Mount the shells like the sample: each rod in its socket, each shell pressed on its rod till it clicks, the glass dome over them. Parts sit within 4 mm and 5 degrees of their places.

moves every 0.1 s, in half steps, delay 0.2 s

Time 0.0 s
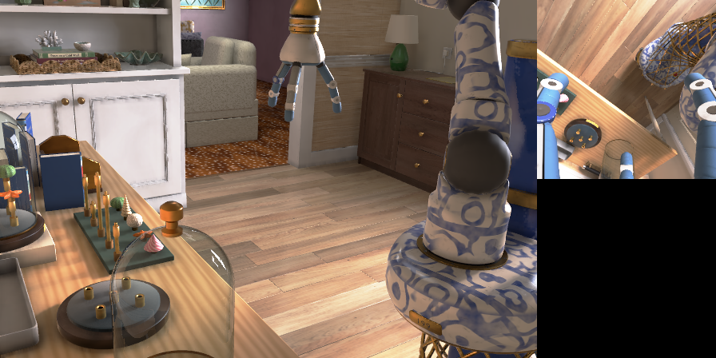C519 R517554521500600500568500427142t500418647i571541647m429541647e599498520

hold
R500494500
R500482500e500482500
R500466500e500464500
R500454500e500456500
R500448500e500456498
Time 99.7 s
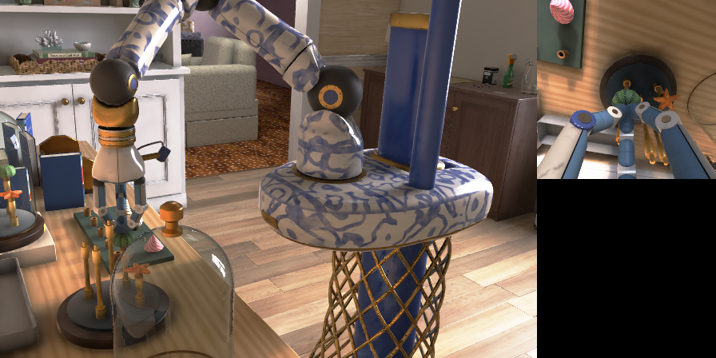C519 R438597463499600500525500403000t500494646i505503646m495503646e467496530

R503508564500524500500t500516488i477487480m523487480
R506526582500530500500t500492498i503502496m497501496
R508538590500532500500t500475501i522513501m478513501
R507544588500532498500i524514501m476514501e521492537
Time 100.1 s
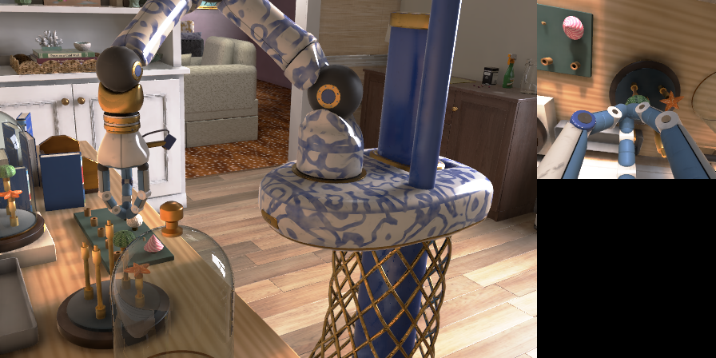C519 R439594471499600500515500401000t500494646i505503646m495503646e472492536

R507548586500532498500t500479502e516496532
R507550584502532500500i510506501e512502532
R506550578502530500500t500496500e507506529
R504546570500528500500
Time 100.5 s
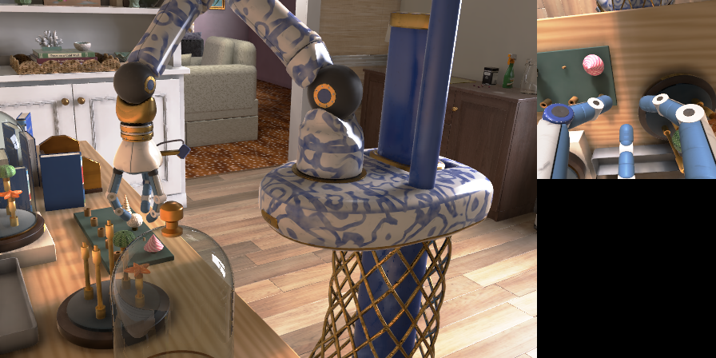C519 R440603491500600499490499400043t500470647i526514646m475514646e476490545

R503538550500520500500
R503530530500512500500e493516517
R500516512e494512511
R499504504502502502500e498504502
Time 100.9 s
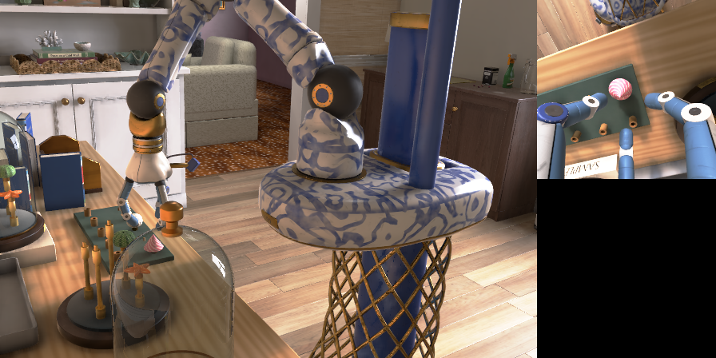C519 R441613506500600499471499404051t500466647i529517647m471517646e477492551

R500500500e500502498
R500500498500500500500e500500498
hold
R500500500
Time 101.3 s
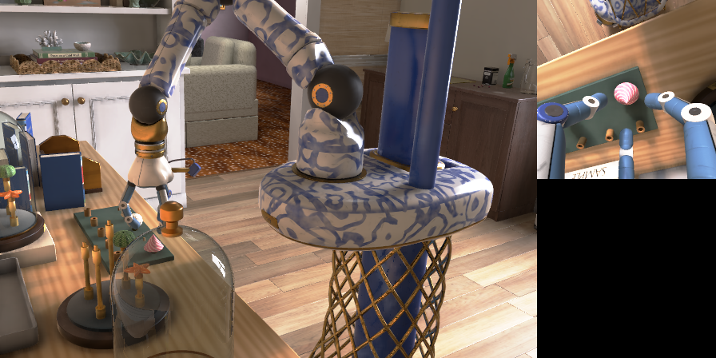C519 R441616508499600500468500405051t500466647i529517647m471517646e476494552

R500502500
R500514500
R500528500e483524509
R500540502e479540518
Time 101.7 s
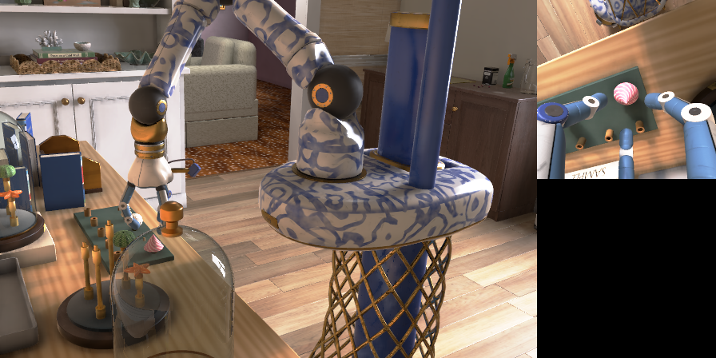C519 R441616507499600500468500405051t500466647i529517647m471517646e476494552

R500544502e477548520
R500540500e479546520
R500532498e484534511
R500526500e487528504
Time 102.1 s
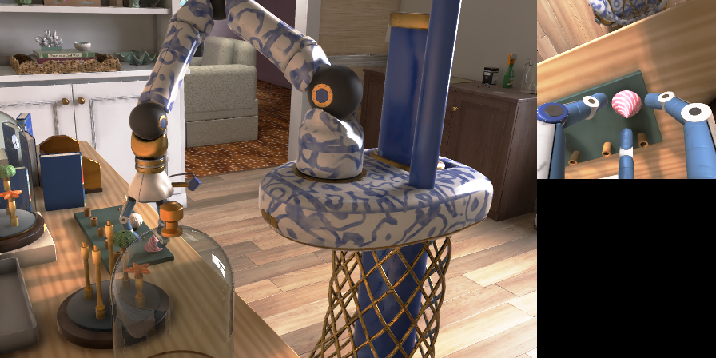C519 R441625508500600500468500405051t500466647i529517647m471517646e472502555

R502522500e491524508
R500512500
hold
hold
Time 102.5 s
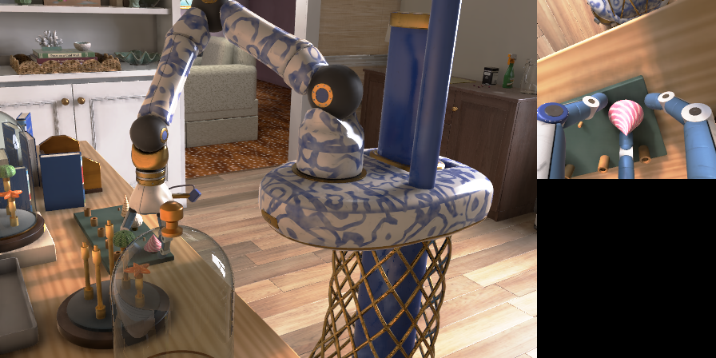C519 R441630508499600500468500405051t500466647i529517646m471516646e469509557

R500498500
R500492500t500503500i498499500m502500500
Rt500505500i496498500m507497500
Rt500505500m505497500
Rt500505500i496498500
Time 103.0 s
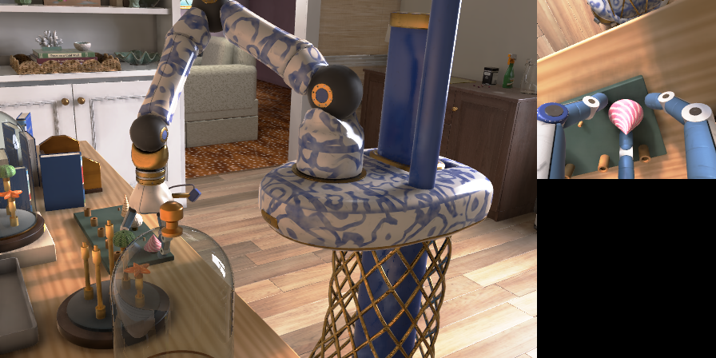C519 R441630507499600500468500405051t500467647i529517647m471516646e469509557

Rt500505500i496498500m503498500
Ri496498500m503498500
Rt500502499i498499499m502499499
Rt500505498i494496498m506496498
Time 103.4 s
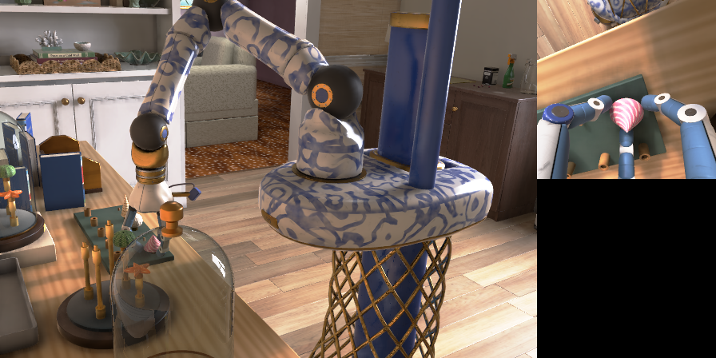C519 R441629508499600500468500405040t500472647i524514646m476514646e469508557

R500496500
R500484500t500506498i493496498m507496498
R497470494t500505498i495497498m506497498
R486456480500498500500t500504499i496498499m505497499
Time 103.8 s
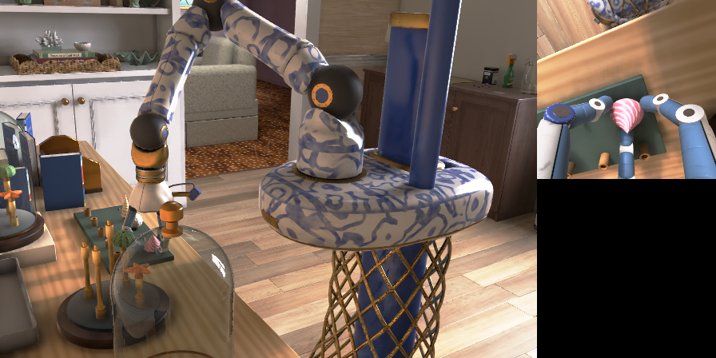C519 R441629508499600500468500405038t500473646i523513646m477513646e470508558

R475446464
R469436449
R465428439500498500500m505497498
R464424433
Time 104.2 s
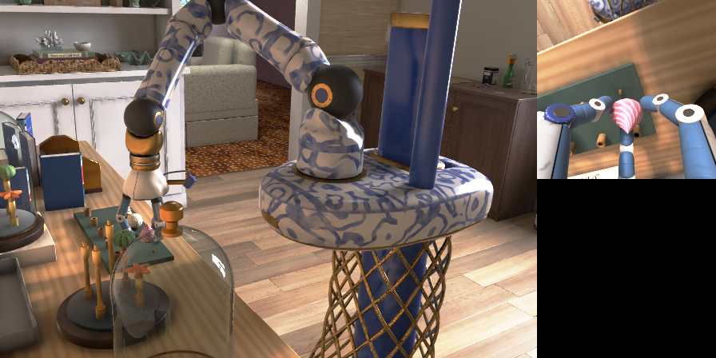C519 R438620503499600500469500405038t500473646i523514647m477514647e471504556

R465428429500498500500i495497498
R468434424500498500500t500505498m506496497
R473440417500498500500i493496497m507496497
R478446412500496500500
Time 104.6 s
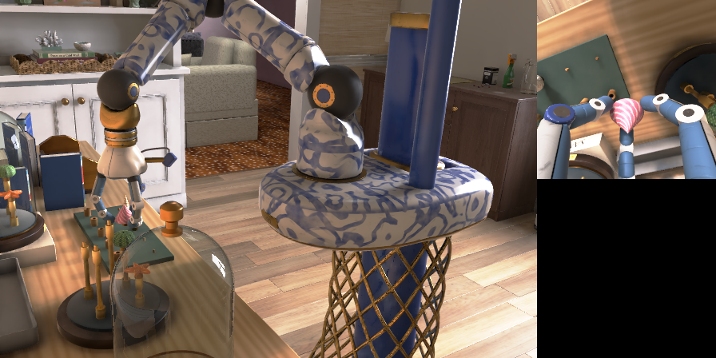C519 R431604489499600500470500405038t500474646i523514647m477514647e470500548

R484452407
R488460407t500503499i496498499m504497498
R489468413498498500500
R492482432
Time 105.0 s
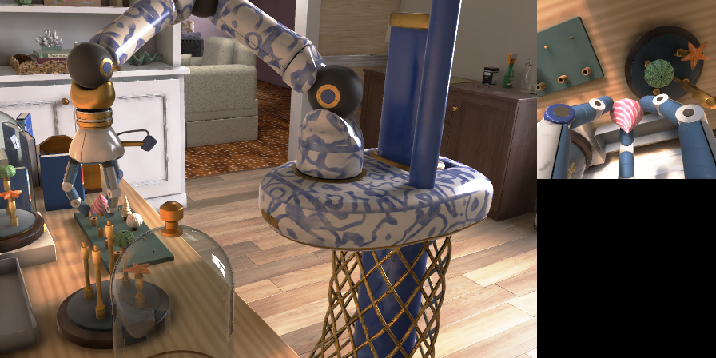C519 R426591470500600500472500404037t500474646i523513646m477513646e465500535

R496494454
R498498476
hold
hold
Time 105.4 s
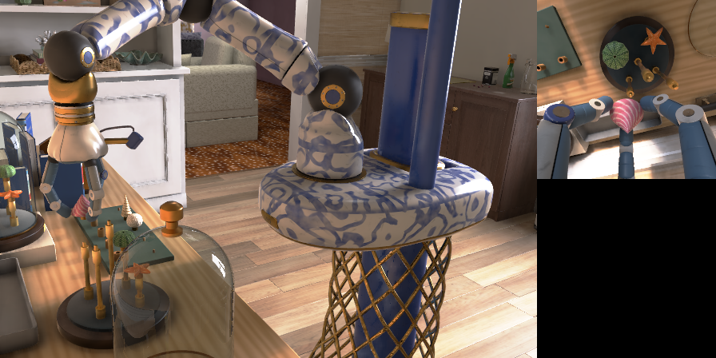C519 R424587454500600500472500404038t500473646i523514646m477513646e462503524

R500500502
R500502500
R500514500
R500526502
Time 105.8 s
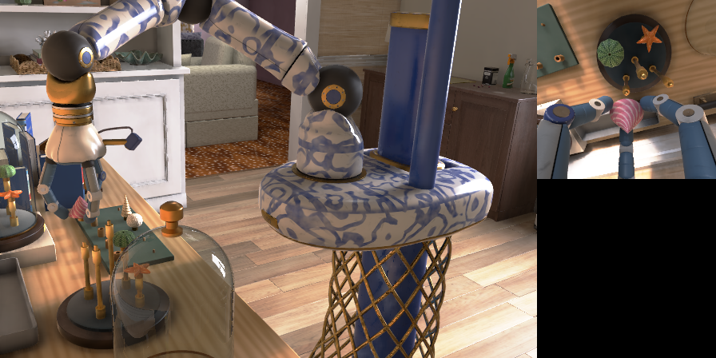C519 R424587453500600500473500404038t500473646i523514646m477513646e462503523

R500536502
R500538502
R500530500
R500522500
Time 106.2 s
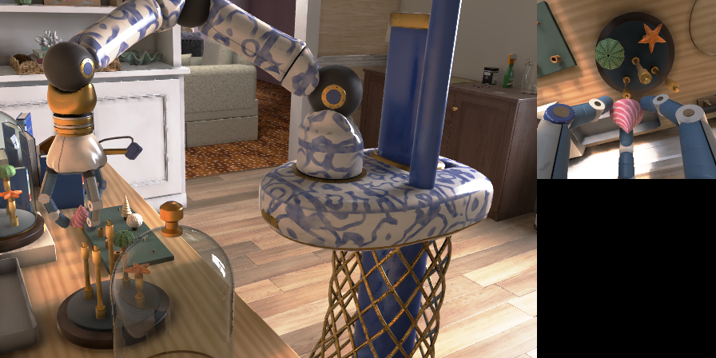C519 R424592454500600500473500404038t500473646i523514646m477513646e461505523

R500518500
R500516500
hold
R500502502
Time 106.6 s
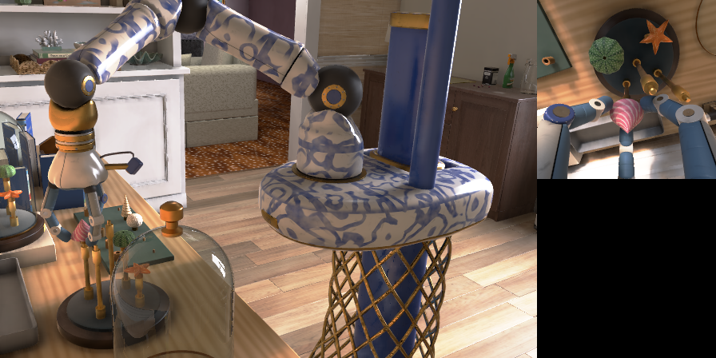C519 R424598454500600500473500404038t500473646i523514646m477513646e459508522

Ri496497498
R500500500
Ri497497499m504498499
Rt500501500i499499500m501499500
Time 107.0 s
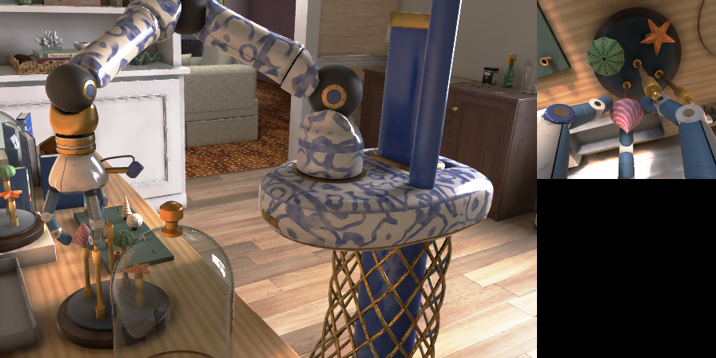C519 R424599454500600500473499404038t500473646i523514646m477513646e459508522

Rt500499500i500501500m499500500
Rt500499500i501501500m499501500
Rt500498500i502501500m498501500
Rt500497500i502502500m498501500
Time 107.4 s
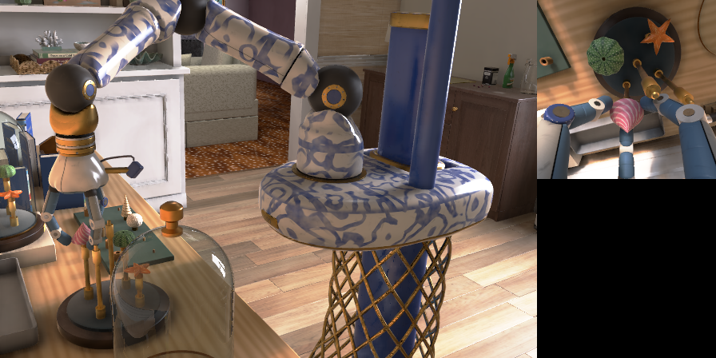C519 R424599454500600500473499404039t500473647i524514647m476514646e459508522

Rt500498500i502501500m498501500
Rt500498500i502501500
R500498500
R500488500
R500478500t500503500i498498500m502499500
R500484500t500505500i496497500m504498500
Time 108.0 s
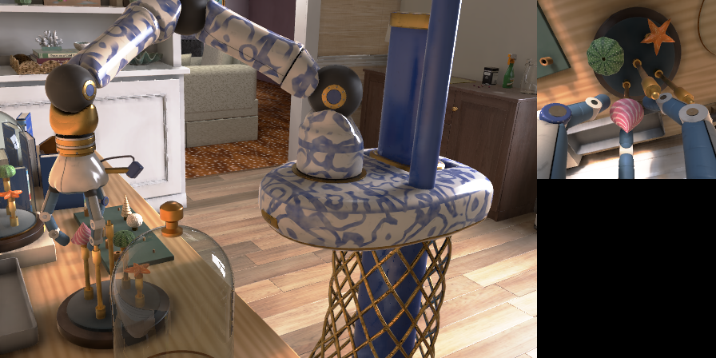C519 R424599454500600500473500404046t500469647i527516647m473515646e459508522

Rt500505500
Rt500505500i496498500m504498500
Rt500505500i495498500m504498500
Rt500505500i496498500m504498500
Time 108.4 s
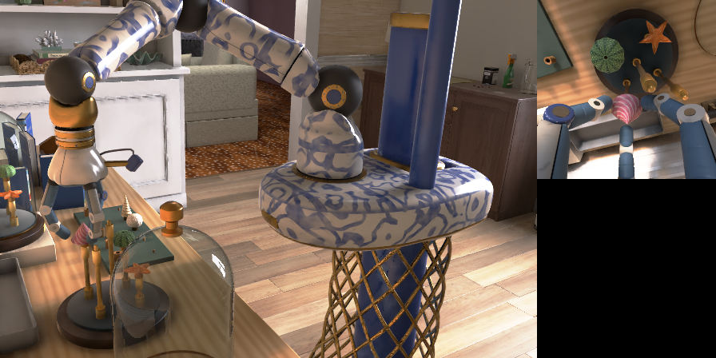C519 R424596454500600500473500404039t500473647i524513647m476514646e460507523

Rt500505500i496498500m504498500
Rt500505500i496497500m504498500
Rt500500499i500499500m504498500
Rt500504499i495497498m504498499
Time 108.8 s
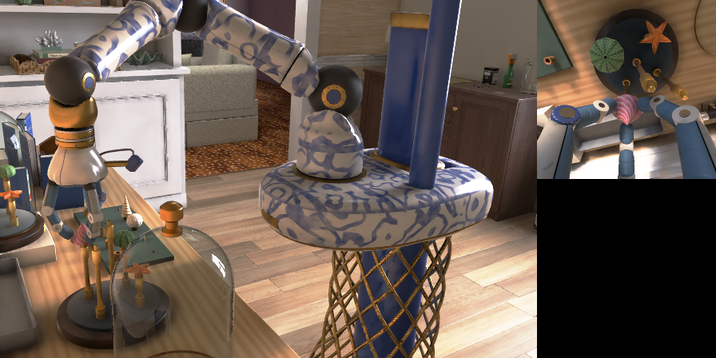C519 R424596454500600500473500404029t500479647i520512647m480512646e460507523

Rt500506497i492495496m506496497
R500510500t500507498
R500518500m506496497
R500526502
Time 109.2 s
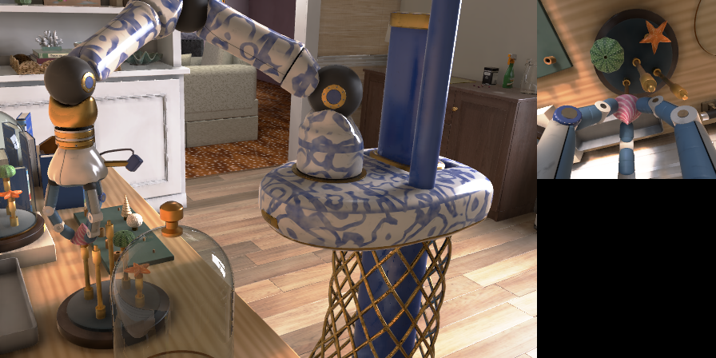C519 R424596454500600500473499404025t500480646i519511646m482511646e460507523

R500534502
R500532502502500500500
hold
hold
